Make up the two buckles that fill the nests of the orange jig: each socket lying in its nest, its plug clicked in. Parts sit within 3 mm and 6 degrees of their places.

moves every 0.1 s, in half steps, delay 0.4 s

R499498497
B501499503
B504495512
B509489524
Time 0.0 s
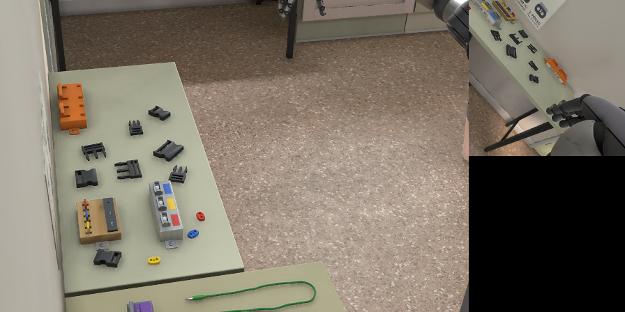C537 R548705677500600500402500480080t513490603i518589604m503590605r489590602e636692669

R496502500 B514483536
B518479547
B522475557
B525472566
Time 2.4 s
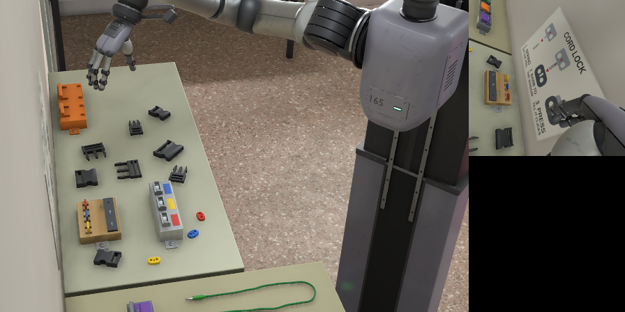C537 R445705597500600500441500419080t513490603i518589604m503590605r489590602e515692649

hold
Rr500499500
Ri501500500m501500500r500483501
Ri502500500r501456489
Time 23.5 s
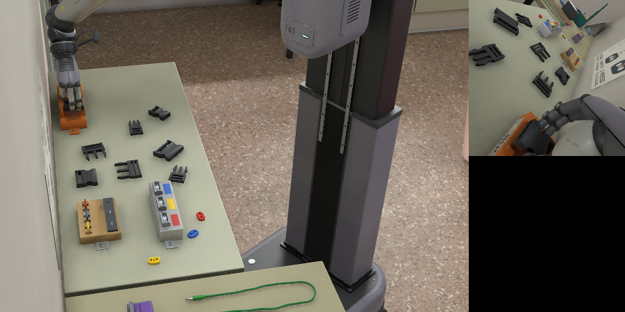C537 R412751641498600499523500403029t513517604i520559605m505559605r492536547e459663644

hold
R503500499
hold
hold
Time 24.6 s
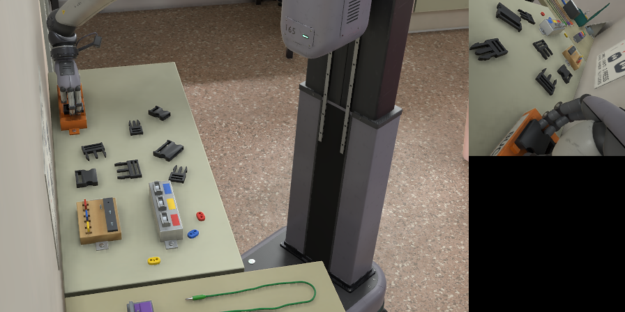C537 R412754641497600499524499403029t513517604i519559605m505559605r492536547e459664645

Re489482579
Re493488577
Rt500512498i500495499m500494498e495496571
Rt500503500i500499500m500499500
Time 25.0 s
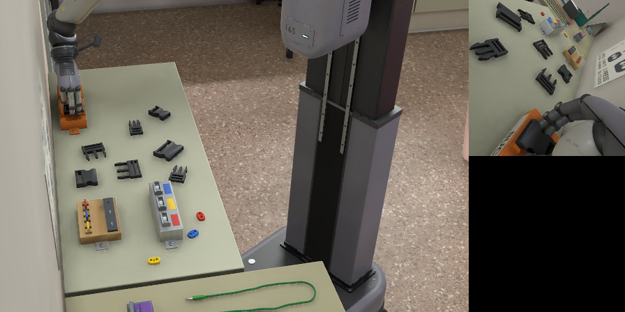C537 R412754641498600499524499403029t512517604i519559605m505559605r492536547e457659654

R503500499t500499500i500501500m500501500
Rt500498500i500503500m500502500
Rt500497500i500504500m500503500
Rt500495500i500506500m500507500r500500501
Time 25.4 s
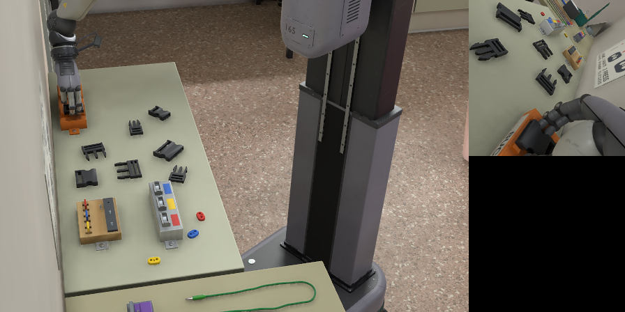C537 R412754641498600499524499403030t512516605i519559605m505559605r492537547e455657666

R503496499t500490500i500514500m500512500r500499504
R503484499t500489499i501514499r500498506
R505472496500502500500i501507500r500498506
R515464488500512500500t501499500i501500500
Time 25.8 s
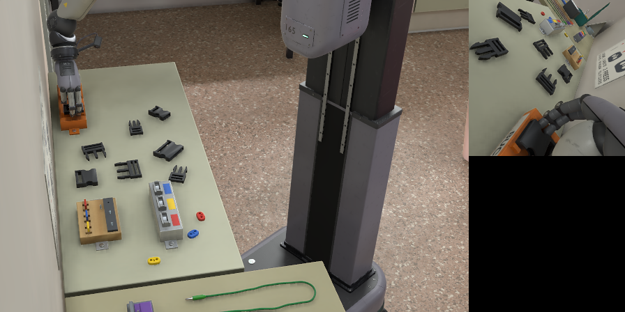C537 R412754641497600499524499403035t512514605i519562605m505562606r492537547e455657669

R527464477500524500500t500502500i500498500r500499502e518444509
R542470465500536500500e521438516
R550476459500542500500r500500501e523440520
R555482455500546500500e522448521
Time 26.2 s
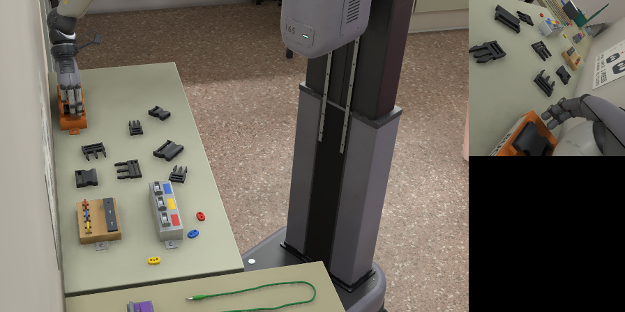C537 R412751641498600499523499403058t512503604i520575605m505573606r492534554e455655669

R558488454500548500500e520458527
R558490451500548500500e516472541
R559494453501548498500e510494566
R559496453501548498500
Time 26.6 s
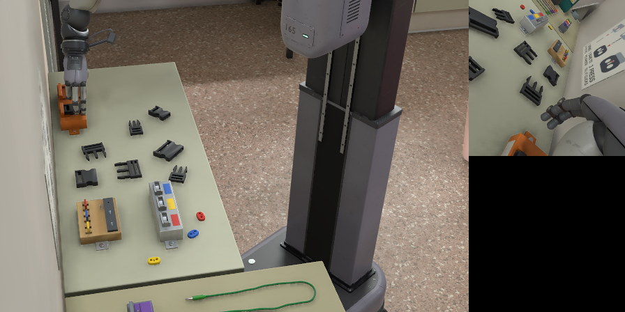C537 R418747635497600499503499400055t512506604i520573605m505573606r492534555e458646671

R562498452499548497500
R561496454499548497500
R557494456500548500500
R549492458502550501500
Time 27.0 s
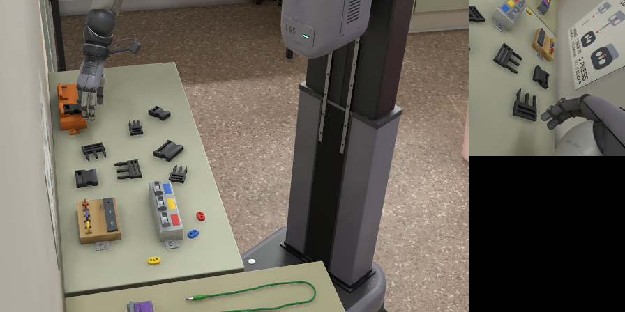C537 R427746627497600500476499403055t512506604i520573605m505573606r492534555e461640677

R548494455501550503500
R550496452499550502500
R554498449497550501500
R556500450497550501500e474490414
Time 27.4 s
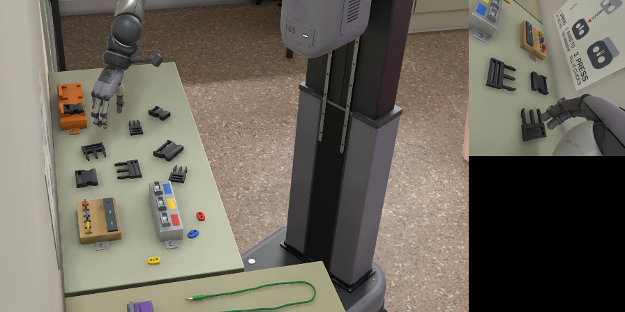C537 R438746620499600501451500413055t512506604i520573605m505573606r492534555e461657698

R558502451497550501500e477486399
R558502451497548501500
R558502451498548499500
R558504451500548500500
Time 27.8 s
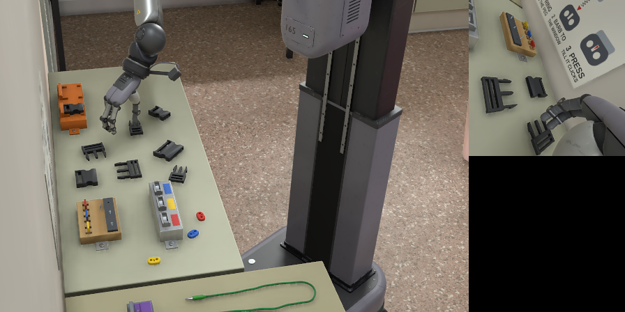C537 R446745612499600501428500431055t512506604i520573605m505573606r492534555e458661694

R558504451500550500500
R558506451500550500500
R559506453498550499500
R559506453500548500500
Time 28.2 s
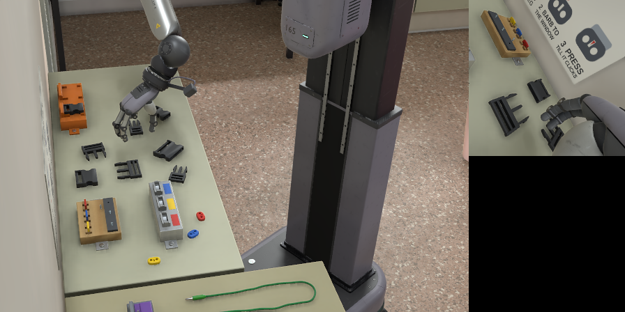C537 R455746604499600500412499453055t512506604i520573605m505573606r492534555e455660677

R559506453499548502500
R556508453499548502500e529534407
R554512454499546502500e529536419
R547516461498538499500
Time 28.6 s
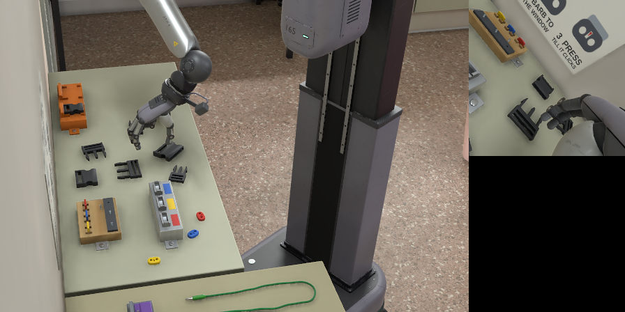C537 R464747596499600500402499480055t512506604i520573605m505573606r492534555e455661658

R537514472500528500500
R523510484500518500500
R512504493
hold
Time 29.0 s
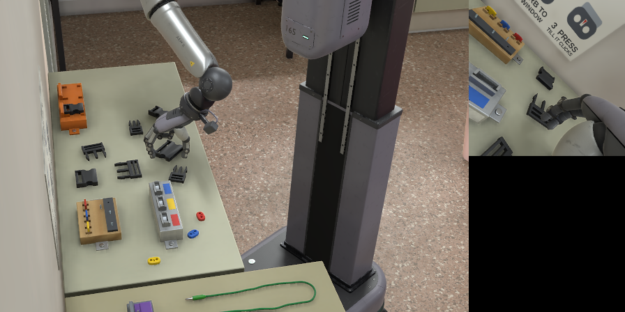C537 R473749588499600500400499507055t512506604i520573605m505573606r492534555e460666642

hold
hold
hold
hold
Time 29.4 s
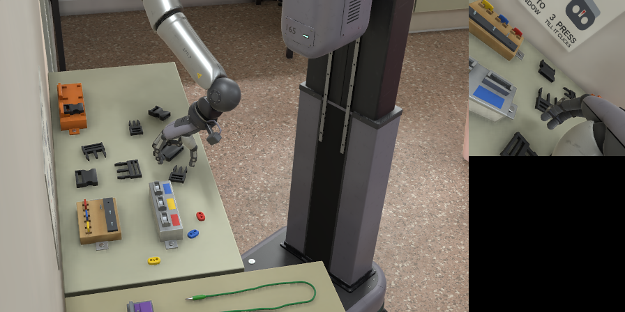C537 R476750586499600500402499518055t512506604i520573605m505573606r492534555e463670635

hold
R500500500
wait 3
R503518499t500503500i500497500m500498499
R503538499t500506500i500494500m500495499
R503550499i500494500m500495500
R502550501t500506500i500494500m500495500
R503538499i500495500m500495500e502526497
